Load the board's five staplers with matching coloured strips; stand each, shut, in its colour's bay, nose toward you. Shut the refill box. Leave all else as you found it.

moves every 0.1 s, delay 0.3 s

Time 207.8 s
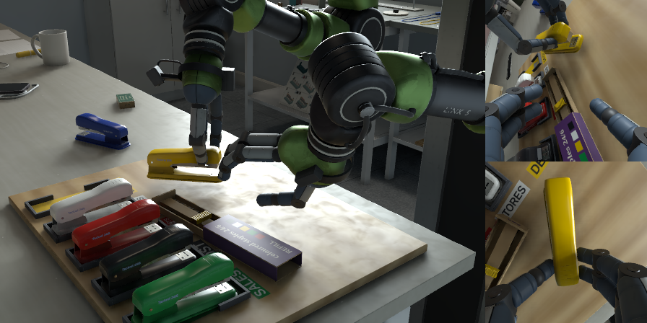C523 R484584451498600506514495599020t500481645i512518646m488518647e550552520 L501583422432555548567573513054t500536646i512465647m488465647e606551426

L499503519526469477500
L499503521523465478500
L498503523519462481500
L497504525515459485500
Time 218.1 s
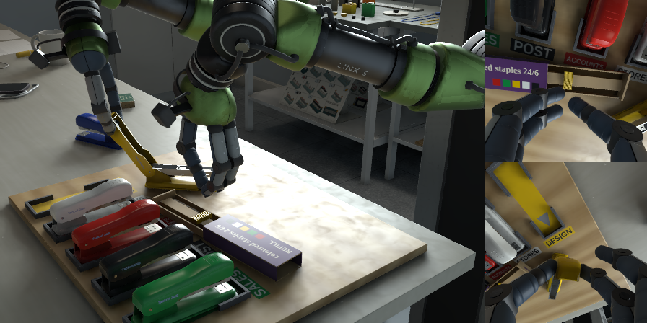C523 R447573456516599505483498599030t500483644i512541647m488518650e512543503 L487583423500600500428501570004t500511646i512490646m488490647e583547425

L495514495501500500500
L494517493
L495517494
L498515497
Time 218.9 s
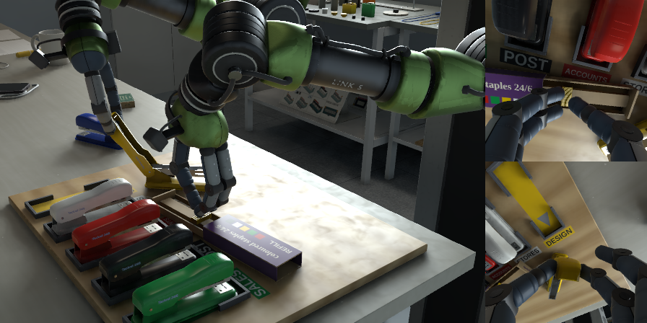C523 R447573456516599505483498599030t500483644i512541647m488518650e512543503 L485590421500600500428500570004t500511646i512490646m488490646e582546424

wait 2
Lt500495500i500504500m500504500
hold
Lt500499500i500499500m500499500
Lt500496498i500503499m500503499
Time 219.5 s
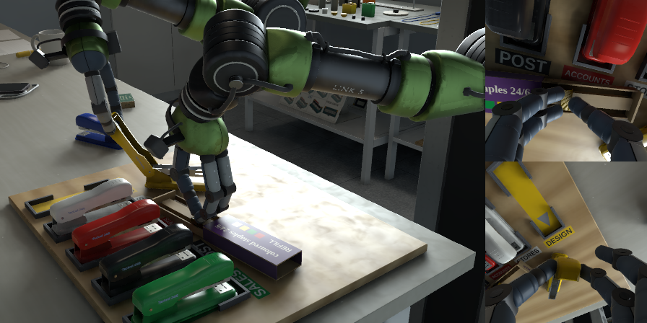C523 R448573456516599505483498599030t500483644i512541647m488518650e512543503 L485592421500600500428500570004t500511646i512490646m488490646e582546424

Lt500493497i500505498m500505498
Lt500492497i500507498m500507498
Lt500492497
hold
L501498501
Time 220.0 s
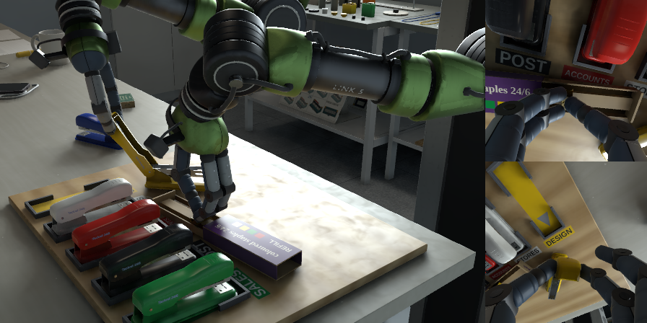C523 R448573456516599505483498599030t500483644i512541647m488518650e512543503 L485592421500600500428500570000t500507645i512493646m488493646e582546424

L501492501500501501500
L500485508501507501500
L499479519503517502500
L498478531504528503500
L497481540506537504500
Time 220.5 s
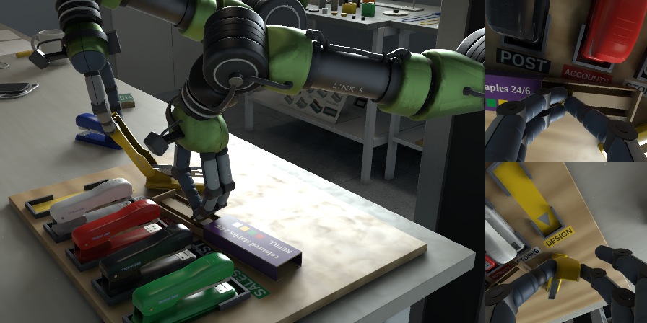C523 R447573456516599505483498599030t500483644i512541647m488518650e512543503 L485591421500600500429500570000t500506645i512492646m488492647e582546424

L496484545507541504500
L496486548508544503500
L496489547508543502500
L496494545508541501500
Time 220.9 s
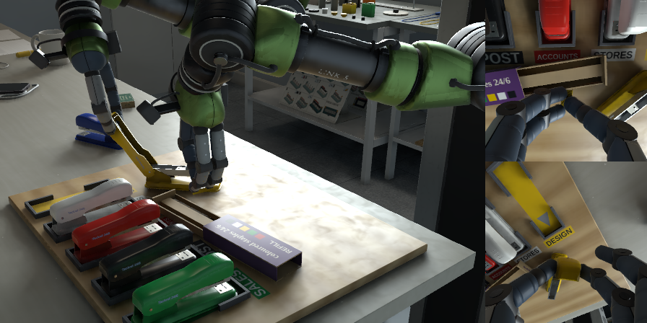C523 R448573456516599505483498599030t500483644i512541647m488518650e512543503 L484584431497600505455494589000t500506645i512492646m488492647e579545424

L497501536507532500500
L499508523505520500500
L500511510
L502508503501503500500
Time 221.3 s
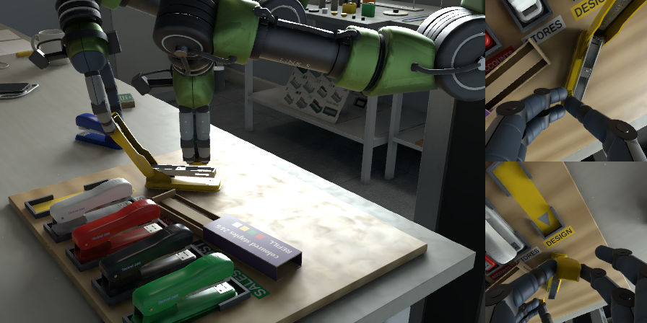C523 R447573456516599505483498599030t500483644i512541647m488518650e512543503 L482582445499599513496487599000t500506645i512492646m488492647e569540426

hold
hold
hold
L499501499499501500500
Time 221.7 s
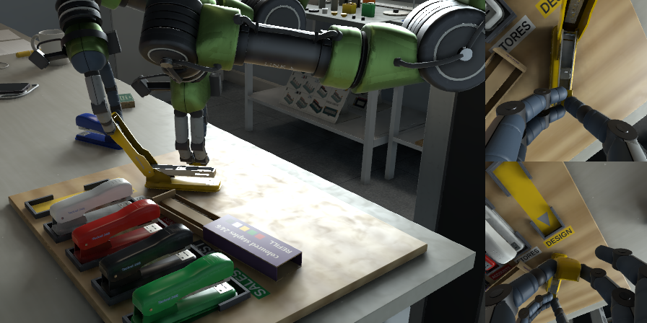C523 R447573456516599505483498599030t500483644i512541647m488518650e512543503 L482585451502598518514482597000t500506645i512492646m488492647e564538428

L498503499
L499504499499501499500
L500504499
hold
L501501499
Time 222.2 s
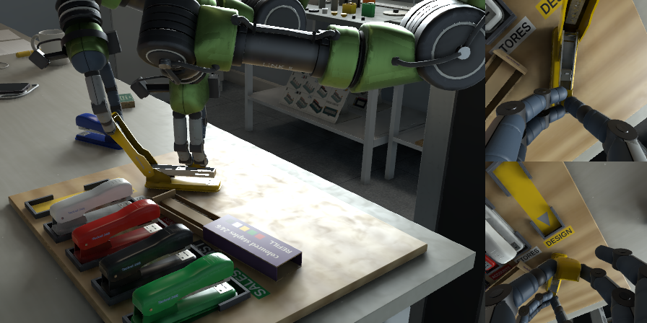C523 R447573456516599505483498599030t500483644i512541647m488518650e512543503 L481585451503599517515483597000t500506645i512492646m488492647e564537428

L501500498
L501500498
L501501498
L501502499
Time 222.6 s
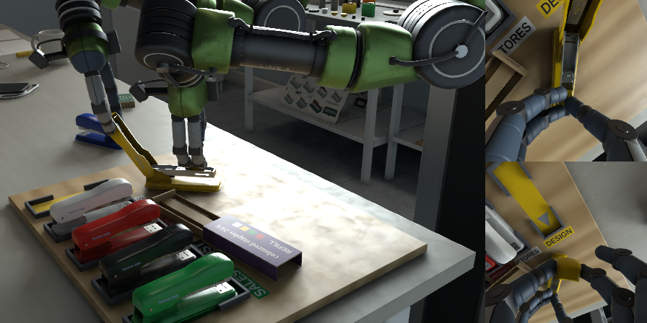C523 R447573456516599505483498599030t500483644i512541647m488518650e512543503 L481586451503599516515483597000t500506645i512492646m488492647e563537428

hold
hold
hold
hold
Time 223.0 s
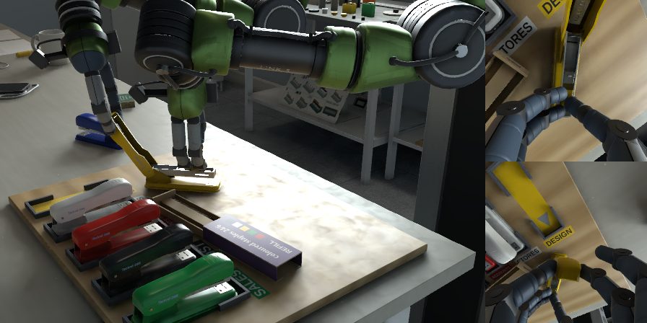C523 R447573456516599505483498599030t500483644i512541647m488518650e512543503 L481587450504599516515483597000t500507645i512493646m488493647e563537428

Lt500496497i500504498m500504498
Lt500501499i500500499m500500499
Lt500505500i500497500m500497500
Lt500505501i500496501m500496501
Li500496501m500496501
hold
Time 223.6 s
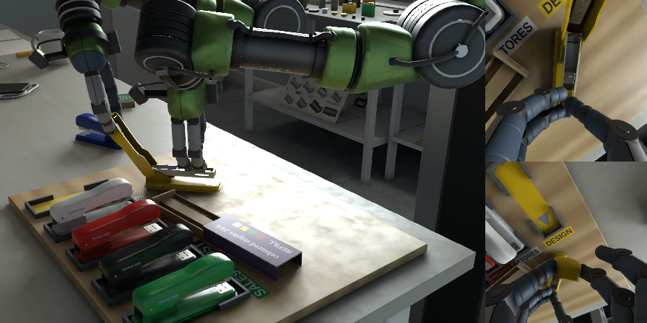C523 R447573456516599505483498599030t500483644i512541647m488518650e512543503 L481587450503599516515483598000t500507645i512493646m488493646e563537427

Li500499500m500499500
L502498500
L502493500
L502487500
L501483500
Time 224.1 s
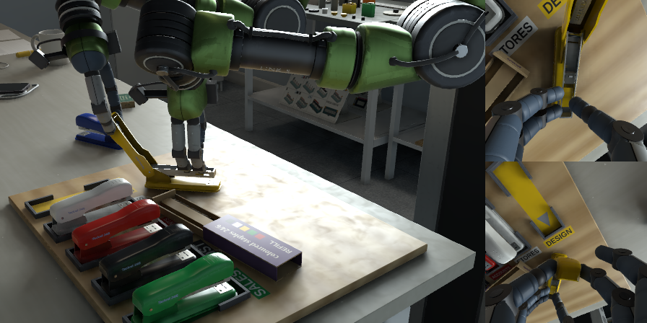C523 R447573456516599505483498599030t500483644i512541647m488518650e512543503 L481587450503599516515483598006t500512646i512489647m488489647e563537427

L501482500
L501486500
hold
hold
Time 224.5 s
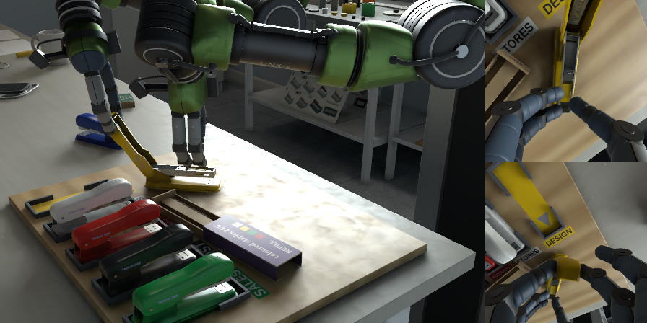C523 R447573456516599505483498599030t500483644i512541647m488518650e512543503 L481584450503599516515483598006t500512646i512489647m488489647e563537428

hold
L501499500
hold
R504497500 L503497499t500508500i500492500m500492500
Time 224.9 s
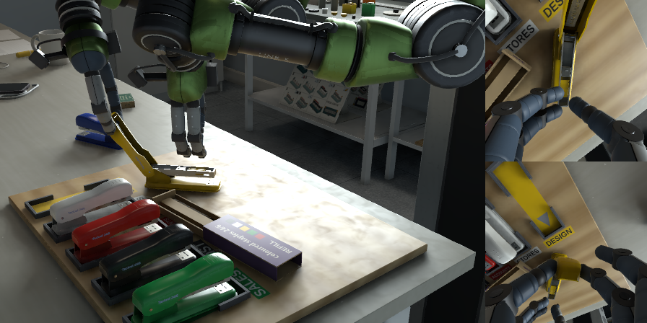C523 R447573456516599505483498599030t500483644i512541647m488518650e512543503 L481581450503599516515483598006t500512646i512489647m488489647e563537428

R509494499500501501500 L506492497499499501500t500517500i500484500m500484500
R518490498 L515489491498495501500t500519500i500481500m500481500
R528487496500501503500 L529490483496490501500
R537487495500500504500 L543492474494485501500
R541491494500500504500 L554494468492481501500
R543497495500500504500 L557495465491480500500
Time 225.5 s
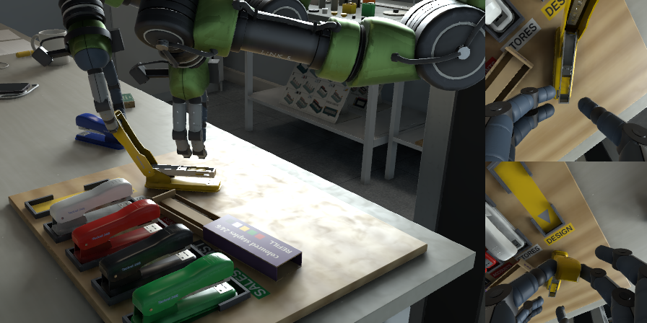C523 R449572456515599504484498599030t500483644i512541647m488518650e513544503 L482579449503599516513484598032t500526646i512477647m488477647e564538427

R542504495501500504500 L554497467491481499500
R541510495501500504500 L545498472493484499500
R538516495501500504500 L534498479495488499500
R535521495500500504500 L522499486496492499500
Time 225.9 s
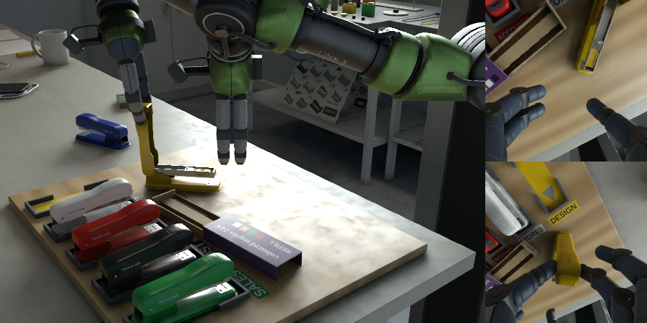C523 R461569454511599504484497599030t500483644i512541647m488518650e523548505 L498577440499600508494492600046t500532646i512469647m488469647e582546426

R532526495500500504500 L512499493
R527527496500500503500 L505499498499498500500
R521526498500501503500
R515522498500500503500
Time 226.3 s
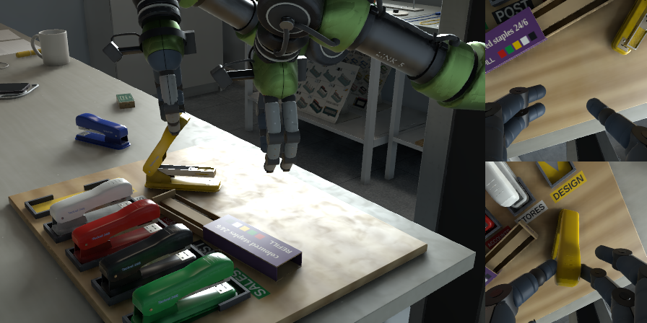C523 R473572453506600505484496599030t500483644i512541647m488518650e535551510 L509576432499600502479498598046t500532646i512469647m488469647e595550426

R511518499 L501500500
R508515499500500502500 L501500500
R506513499
R505512500
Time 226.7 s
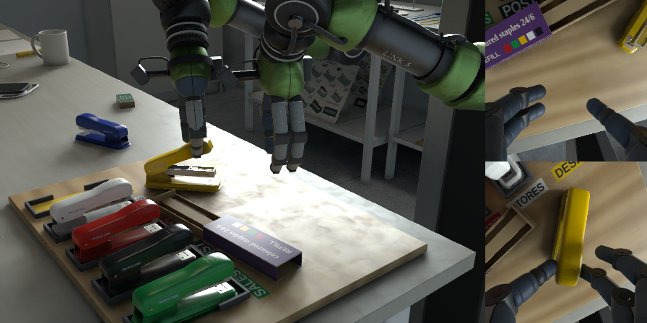C523 R481581451502600506485495599030t500483644i512541647m488518650e543552515 L511576431499600500477500597046t500532646i512469647m488469647e596550427

R504511500500500501500
R503508500
hold
hold
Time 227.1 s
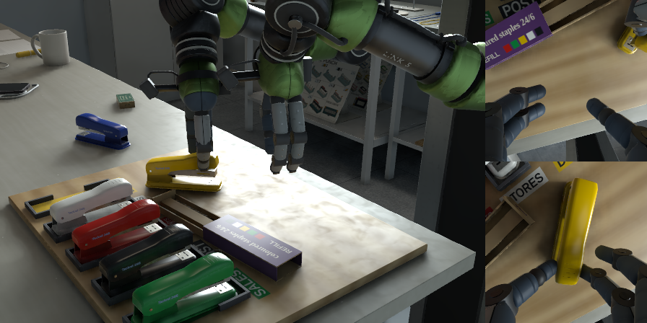C523 R484587451500600506485494599030t500483644i512541647m488518650e546552517 L511576431499600500477500597046t500532646i512469647m488469647e596550427

hold
hold
Rt500499501m500489497
Rm500496499
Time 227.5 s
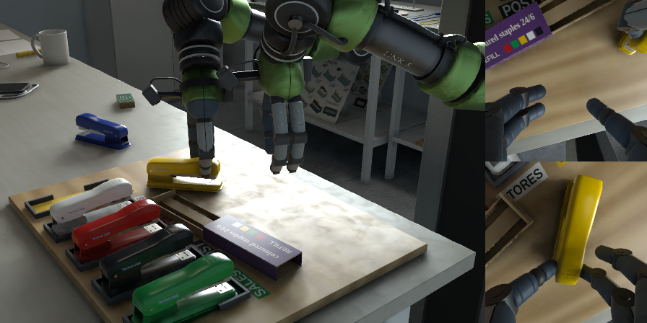C523 R484589451499600506485494599030t500483644i512541647m488518650e547552517 L511576431499600500477500597046t500532646i512469647m488469647e596550427

Rt500500499i500501500m500501500
Rt500500499i500503500m500504500
R501500500t500499499i500504500m500505500
Rt500497500i500505500m500505500
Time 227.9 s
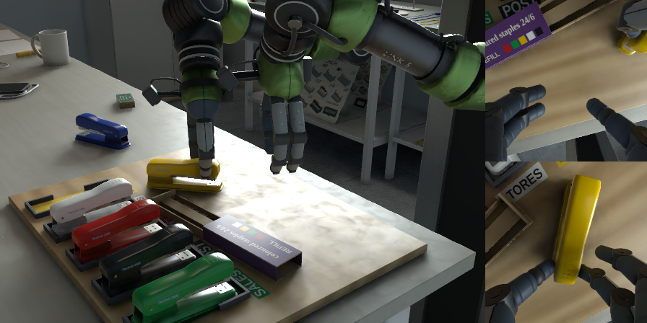C523 R484589451499600506485494599032t500480646i512541647m488517650e547552517 L511576431499600500477500597046t500532646i512469647m488469647e596550427

Rt500491500i500503500m500509498
Rt500491501i500499500m500509498
Rt500494501i500496500m500506498
Ri500494500
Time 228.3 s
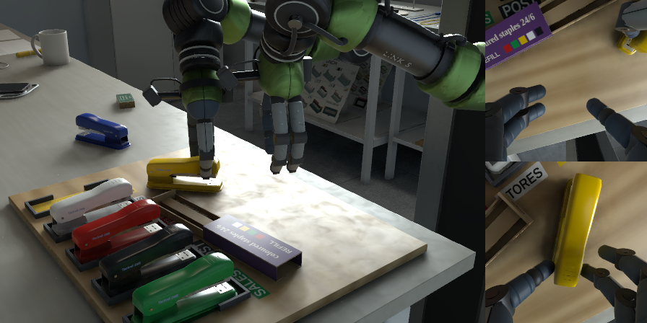C523 R484589451500600506485494599039t500478645i512545647m488523650e547552517 L511576431499600500477500597046t500532646i512469647m488469647e596550427

Ri500493500m500500499
Ri500493500m500499499
Ri500493500
Ri500493500
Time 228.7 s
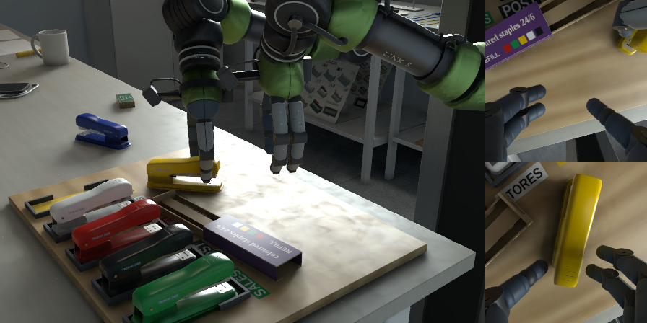C523 R484589451500600506485494599048t500471646i512541647m488530648e547552517 L511576431499600500477500597046t500532646i512469647m488469647e596550427

R501499501500501500500i500492500
R500499501500504500500
R500499501500509501500
R499498502499515501500
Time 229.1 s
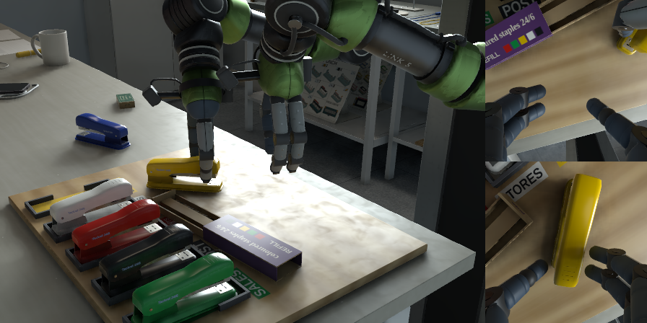C523 R484589451500600506485494599043t500471646i512533647m488528647e547552517 L511576431499600500477500597046t500532646i512469647m488469647e596550427

R499497502499520501500
R499497503499520500500
R499498502499517500500
hold
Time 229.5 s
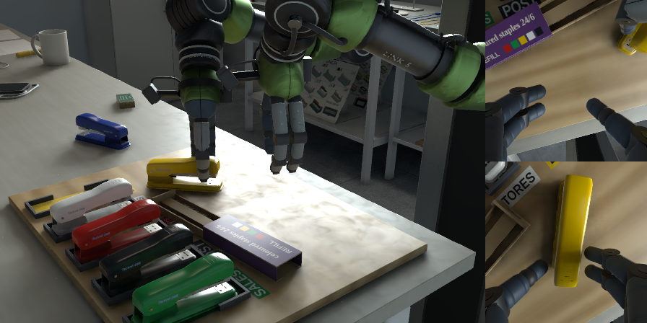C523 R484589451500600506496494600041t500471646i512529647m488528647e548552518 L511576431499600500477500597046t500532646i512469647m488469647e596550427

R500499501500505501500
hold
hold
R501499500500500500500
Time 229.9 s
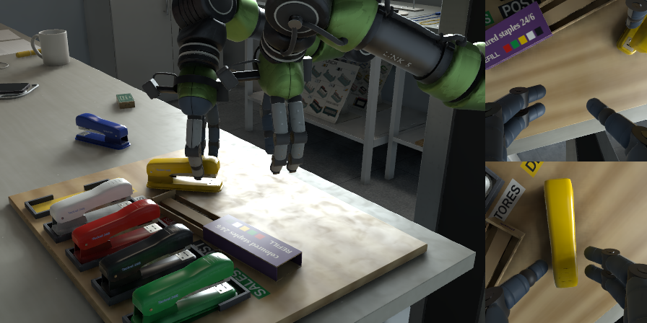C523 R483588452501600505514495599041t500471646i512529647m488528647e550552520 L511576431499600500477500597046t500532646i512469647m488469647e596550427

hold
Rt500506500i500494500m500495500
hold
Rt500506500i500494500m500495500
Rt500506500i500494500m500495500
Rt500506500i500494500m500495500
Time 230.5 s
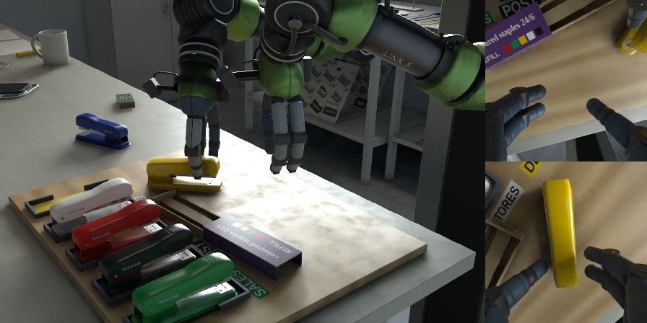C523 R483588452501600505515495599039t500472646i512528647m488528647e550552520 L511576431499600500477500597046t500532646i512469647m488469647e596550427

Rt500501500i500494500m500495500
Ri500494500m500495500
Ri500499499m500495500
Rm500495500
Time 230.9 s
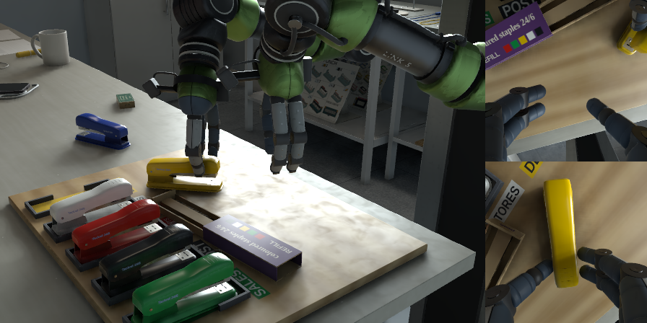C523 R483588452501600505515495599027t500478646i512521647m488522647e550552520 L511576431499600500477500597046t500532646i512469647m488469647e596550427

Rt500507498i500495498m500497499
Rt500516494i500488496m500491496
Rt500523491i500482494m500485494
Rt500523490i500481493m500483493
hold
R501496501
R500490500
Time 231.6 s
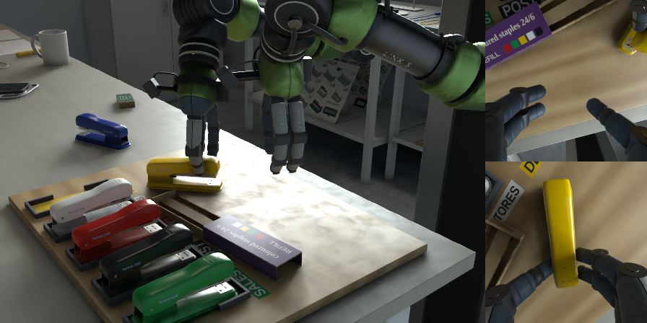C523 R483588452501600505515495599020t500480645i512517646m488517646e550552520 L511576431499600500477500597046t500532646i512469647m488469647e596550427

R494480499500497500500
R485470498500492499500
R468472496500483499500
R451482493500474498500
R437495492500466497500
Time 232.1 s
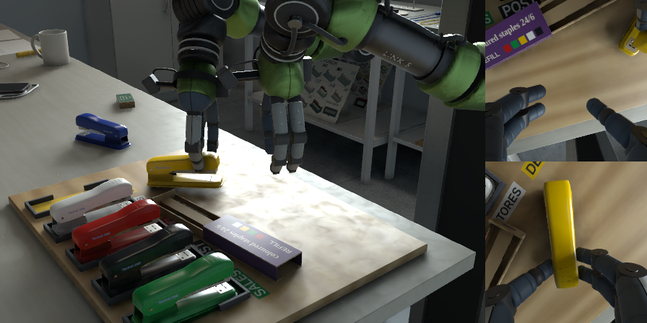C523 R483586452501600505514495599020t500480645i512517647m488517646e549552519 L511576431499600500477500597046t500532646i512469647m488469647e596550427

R430501491500463497500
R431503491500463497500
R436503492501465497500
R447502493501471498500
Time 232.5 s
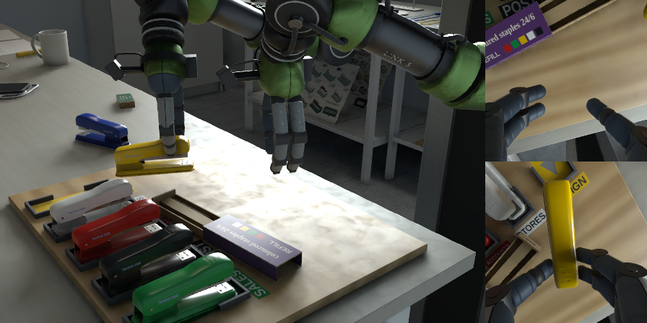C523 R472579450501600506494495600020t500480645i512517647m488517646e534550509 L511576431499600500477500597046t500532646i512469647m488469647e596550427

R461501495501478499500
R476500497500486500500
hold
R496499499
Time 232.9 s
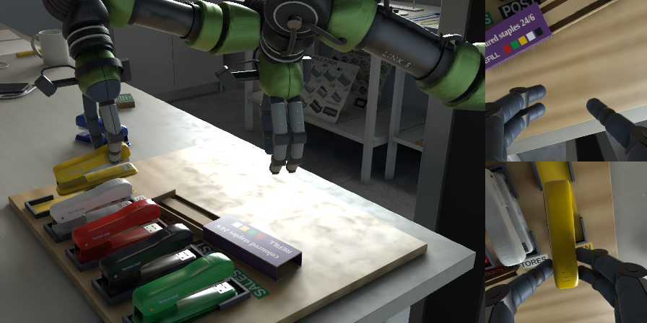C523 R447581447503600508450495587020t500480645i512517647m488517646e511542498 L511576431499600500477500597046t500532646i512469647m488469647e596550427

hold
hold
hold
Rt500521491i500480492
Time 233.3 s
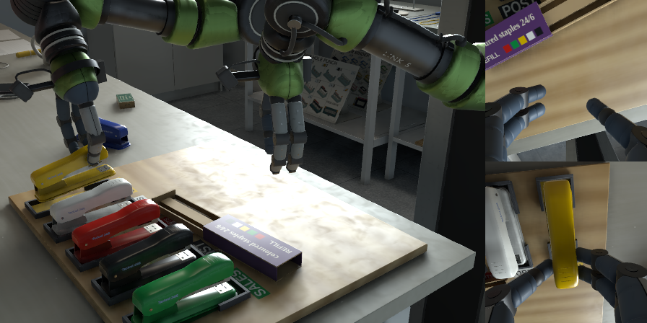C523 R440582446503600508440495580020t500480645i512517647m488517646e504538495 L511576431499600500477500597046t500532646i512469647m488469647e596550427

hold
R502498500
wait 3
R503499499502499502500
R503501498504499504500
R504503497506499506500
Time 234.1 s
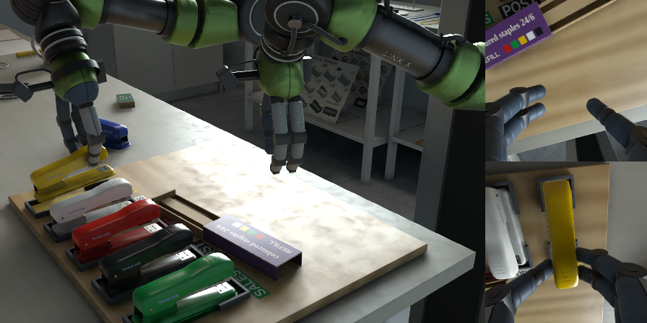C523 R440582446502600508440495580020t500480645i512517647m488517646e504538495 L511576431499600500477500597046t500532646i512469647m488469647e596550427

R504505497507499506500
R504507498
R502507499
R500506499
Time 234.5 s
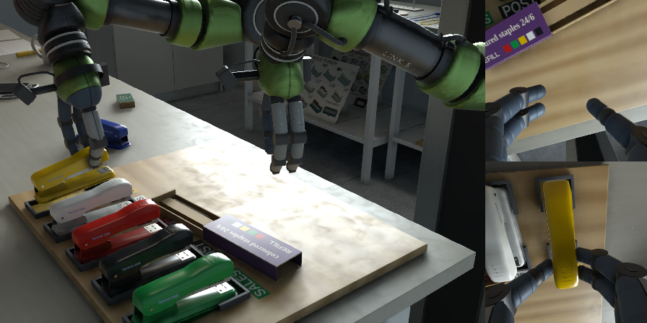C523 R441582445498599513440489579020t500480645i512517647m488517646e506538494 L511576431499600500477500597046t500532646i512469647m488469647e596550427

R499503498500499501500
R498501497
R498500498498500503500
R500501500496500505500
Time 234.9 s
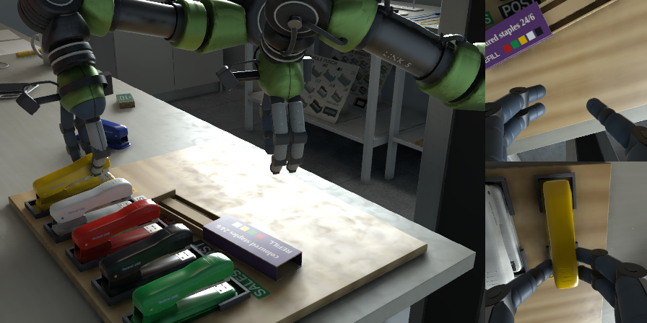C523 R441585445496599516440484578020t500480645i512517647m488517646e507539494 L511576431499600500477500597046t500532646i512469647m488469647e596550427

R503503502494500508500
R505502501
R505502500497500504500
R502501500496500499500
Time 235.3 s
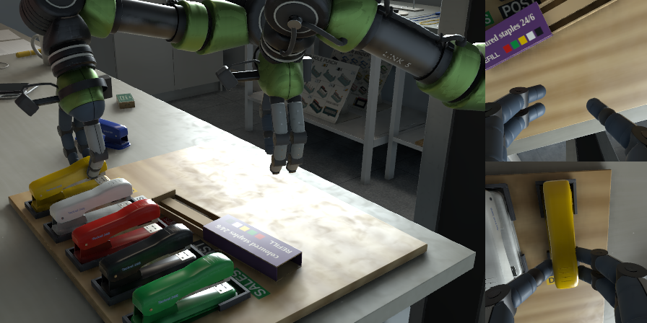C523 R440586444492599514440484578020t500480645i512517647m488517646e507539494 L511576431499600500477500597046t500532646i512469647m488469647e596550427

R500503502494500496500
R498503504493500495500
R498502505494500496500
R499501503496500498500
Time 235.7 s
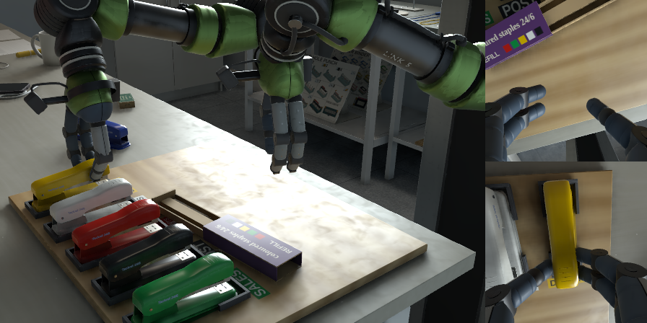C523 R441587444489599509440486579020t500480645i512517647m488517646e511542496 L511576431499600500477500597046t500532646i512469647m488469647e596550427

hold
hold
hold
Rt500520492i500480491m500483493
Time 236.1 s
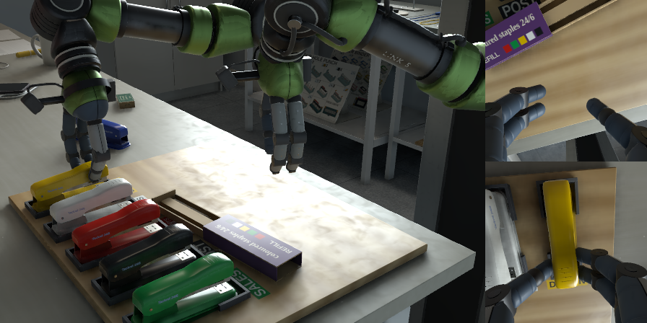C523 R440588445493600503440494580020t500480645i512517647m488517646e510541498 L511576431499600500477500597046t500532646i512469647m488469647e596550427

Rt500515495i500484494m500487495 Lt500504500i500496500m500496500
Rt500505498i500495498m500496498 L501501496500496500500t500506500i500494500m500494500
Rt500499500i500501500m500501500 L501502491500491500500
Rt500498500i500502500m500502500 L501505481500481500500
Rt500497500i500503500m500503500 L501507472500472500500
R502494500500501500500t500497500i500504500m500504500 L501510465500465500500
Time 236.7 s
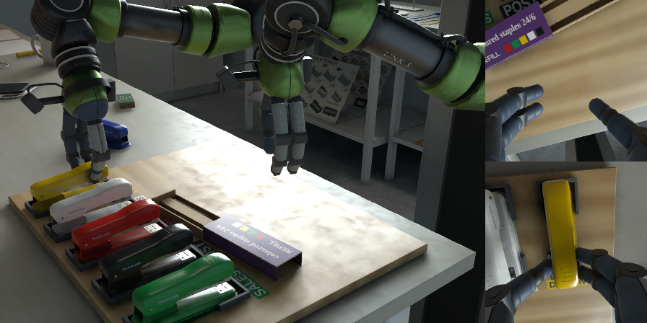C523 R440588445493600502440494580021t500479645i512517647m488517646e510541498 L511577430499600500475500597054t500536646i512465647m488465647e596550427

R503487501500502499500t500488500i500514500m500513500 L501511460500460500500
R510477501499509499500t500485500i500517500m500517500 L501512458500458500500
R519470502499517499500t500489500 L501511458500458501500
R531472504499527498500t500494500 L501511460499460501500
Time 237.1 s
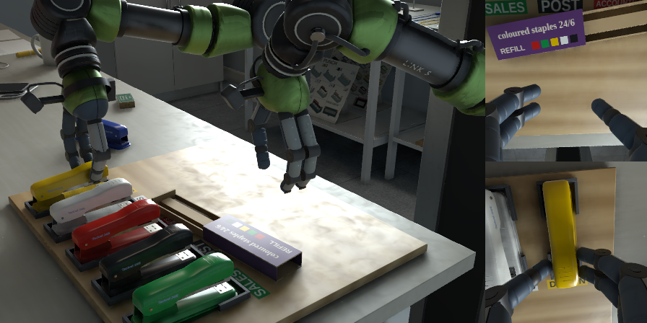C523 R441587445493600502440494580029t500475645i512521647m488521646e510541498 L511579421500600500446500584057t500538646i512463647m488463647e600551426

R540479505499535498500 L501510463499463501500
R546492505498541497500 L502508471499470500500
R547504505498543497500 L501506479499479500500
R545515505497541498500 L501503489499488500500
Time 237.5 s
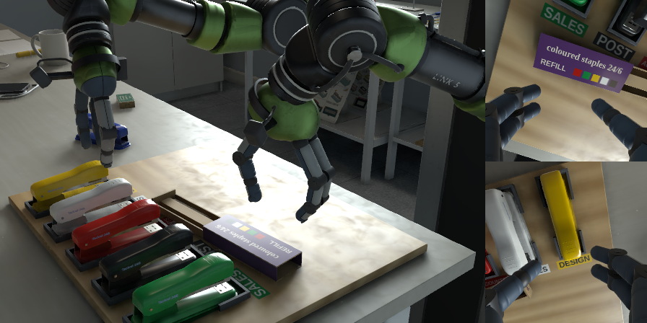C523 R447579446495600503458496591057t500463645i512536647m488536646e514544500 L511583407500600501413499550058t500538646i512463647m488463647e605551426

R540522505497537498500
R532522504498528499500
R523517503499520499500
R513510502499511500500 L500499500
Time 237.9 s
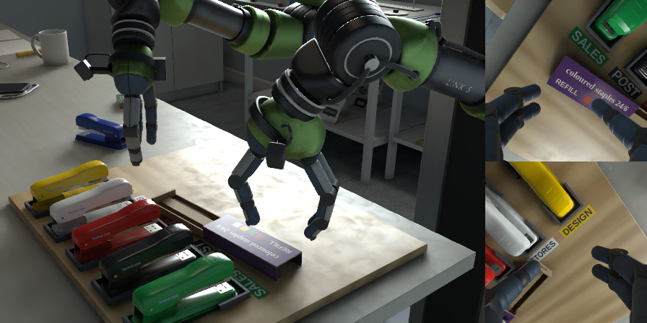C523 R462581448499600501504499600058t500462645i512537647m488537646e531550507 L512585401500600500404500528058t500538646i512463647m488463647e606552426

hold
R502501500
hold
hold
